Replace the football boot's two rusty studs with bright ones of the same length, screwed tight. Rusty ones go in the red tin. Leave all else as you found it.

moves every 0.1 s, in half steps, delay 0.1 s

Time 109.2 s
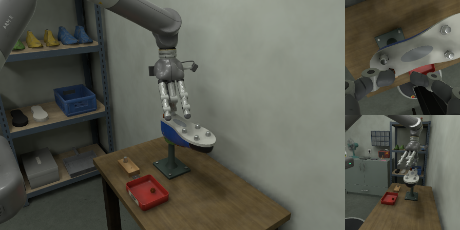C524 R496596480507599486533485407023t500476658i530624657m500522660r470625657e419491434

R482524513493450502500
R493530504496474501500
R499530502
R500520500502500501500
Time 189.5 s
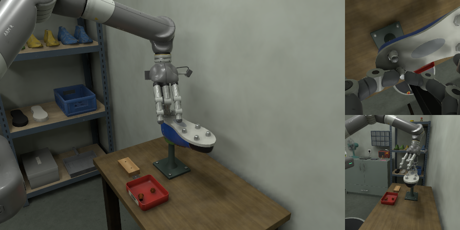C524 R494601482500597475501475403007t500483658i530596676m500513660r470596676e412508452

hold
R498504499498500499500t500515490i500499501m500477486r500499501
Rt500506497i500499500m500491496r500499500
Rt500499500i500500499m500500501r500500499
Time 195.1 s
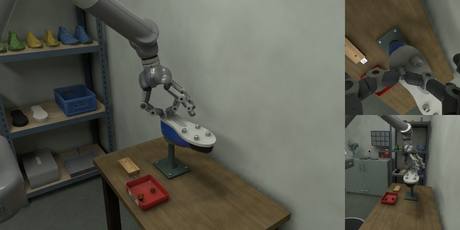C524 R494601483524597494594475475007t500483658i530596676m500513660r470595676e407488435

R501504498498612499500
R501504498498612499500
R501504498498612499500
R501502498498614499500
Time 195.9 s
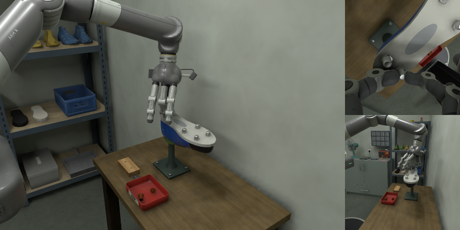C524 R494601482491597477468475409007t500483659i530596676m500513660r470595676e415512453

hold
R498502499498500501500
hold
hold
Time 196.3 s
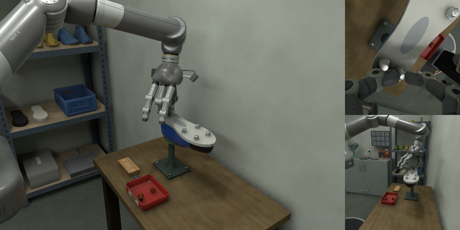C524 R494601482490597477463475411007t500483659i530595676m500513660r470595676e415513454

Rt500511493i500499500m500484491
Rt500501499i500499500m500498499
Rt500499500i500501500m500501500
R498504499500494500500t500497500i500501500m500503500
R498504499500456500500t500496500m500504500
R498502499500414500500t500495500i500506497m500505501r500507497
R498500501502396501500t500497500i500517490m500504501r500516492
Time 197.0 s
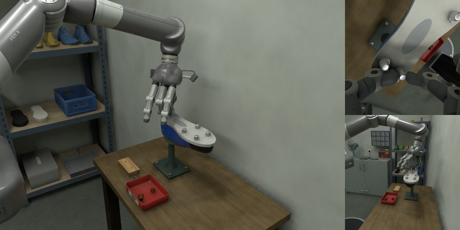C524 R494602482496597475485475404014t500479659i530596676m500517660r470595676e412509452

R498500499504394501500i500517490r500517490
R499500498506394502500t500500499i500516489m500501500r500516489
R499502498506394502500i500513490r500515489
R499502498506396502500i500510492r500510492e496444449
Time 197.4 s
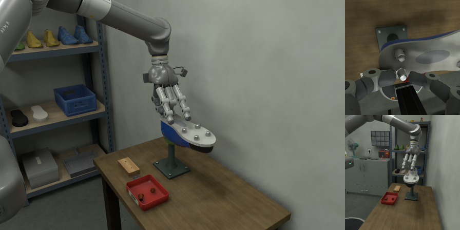C524 R494602482513598482560478423019t500478658i530616664m500520660r470615664e408496444

R501502498505396504500r500506495
R500502500503398505500i500503498r500503497
R501500498501404504500i500502499
R501500498501438502500
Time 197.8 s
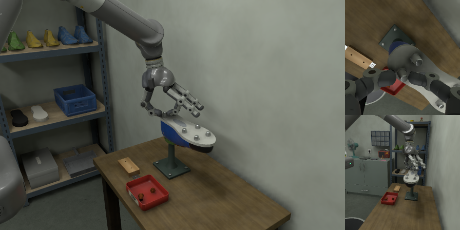C524 R494603482518598496596481480019t500478658i530624657m500520660r470623658e411488434

hold
R499500502
hold
Rt500503500m500497500
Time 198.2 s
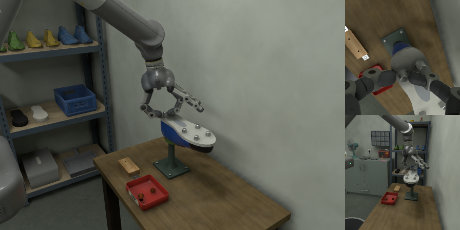C524 R494603483518598501598482507019t500478658i530623658m500520660r470624657e413486430

Rt500505500m500495500
Rm500495500
R500500500499500502500t500504500m500499500
Rt500503500m500501499
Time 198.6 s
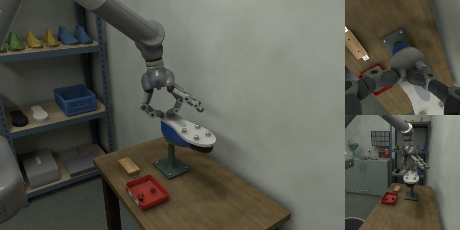C524 R494603483518598501598482506012t500482658i530623658m500517661r470624657e414486430

Rt500504497i500500499m500490494r500498502
Rt500510493i500497503m500478487r500495504
Rt500516489i500493505m500470481r500493506
R500498500500504500500i500492506m500472482r500492506
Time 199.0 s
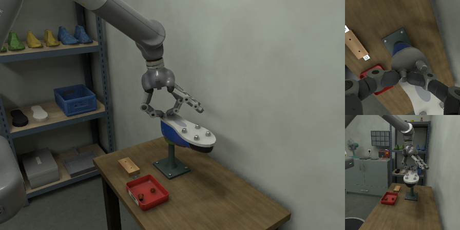C524 R494603483517599501598483506010t500483657i530620661m500516659r470622659e414486430

R500500500501534498500t500517489i500492506m500472482r500492506
R500500500501566498500i500492505r500492506
R500500500499580498500i500492505r500492505
R500500500499582498500i500492505r500492505
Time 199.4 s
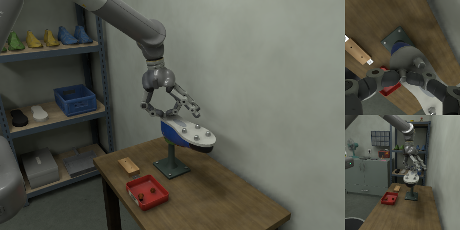C524 R494603483516599497597484481009t500483658i530611668m500515660r470613666e412488434

R501500498499576498500i500492505r500492505
R501500498498566499500i500493504r500492505
R501500498498558499500i500496502r500492504
R501500498499558498500i500498501r500492504
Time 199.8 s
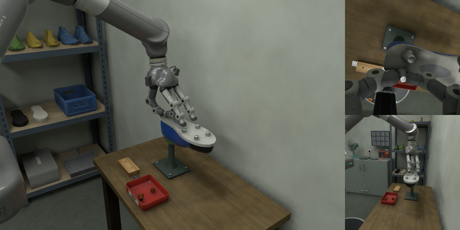C524 R494603483511599488571484431009t500482658i530601674m500515660r470603672e410495442

R501500498499558498500i500498501
R501500498499556498500
R501500498498536499500
R501500498496514499500
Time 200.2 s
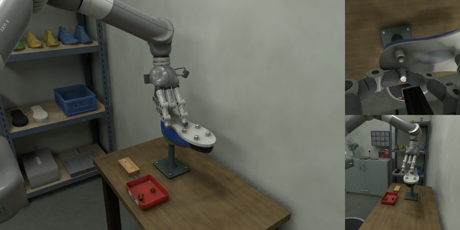C524 R494603482505599485535484408009t500482658i530598675m500515660r470595676e410500446

hold
hold
Rt500515491i500499500m500477486
R501502498499502498500t500506497m500490496
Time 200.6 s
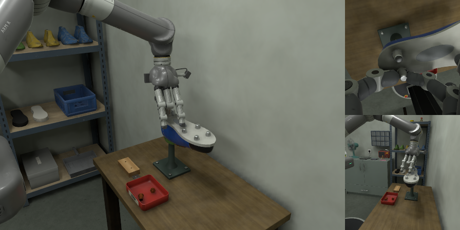C524 R493603483504599484530483406009t500482658i530598675m500515660r470595676e411501447

Rt500499500i500501500m500500501
R502498499t500498500i500501500m500501500
R502482501t500497499m500503499
R498464499502500501500t500496499m500504499
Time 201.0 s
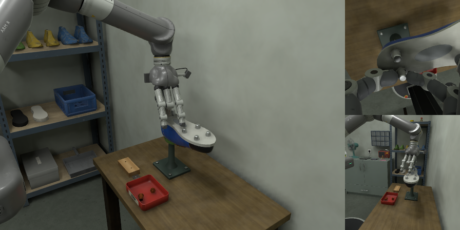C524 R494601482505598483529483406013t500480658i530598675m500516661r470595676e410501447

R492456491516500511500t500490500i500512493m500511500r500513493
R490458483530500519500t500485501i500515491m500515500r500517491e519450447
R490460476539502524500t500488501i500515490r500517490
R484462475541502524500i500512491r500516489
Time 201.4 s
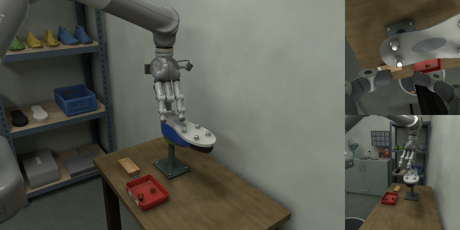C524 R492593480496600499530500405036t500469658i530610669m500528660r470609669e412494440

R482464476544500521500i500512491m500503500r500513490
R482466474546502515500t500499500i500509493
R482468474547504509500r500504496
R480468476548504505500i500502498r500503497
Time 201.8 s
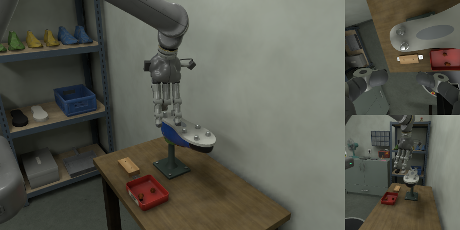C524 R488586475483593531527535410045t500465658i530623658m500533660r470622659e416482423

R482470476546504499500
R482472476546506492500i500501499r500505496
R479472477544508490500i500503497
R479474477541508487500r500502498
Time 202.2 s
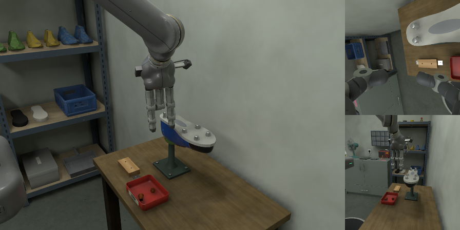C524 R483578471488574566525567430045t500465658i530622659m500533660r470624657e413471402

R479476477537508486500
R481480480533508487500
R489488487519504493500
R497496495507502498500
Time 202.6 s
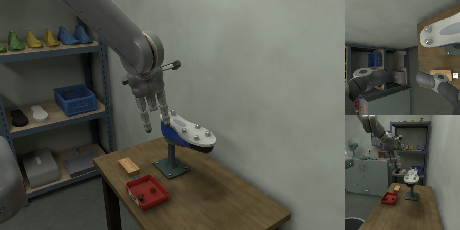C524 R480573467498558582529579445045t500465658i530622659m500533660r470625657e410468392

hold
hold
hold
hold
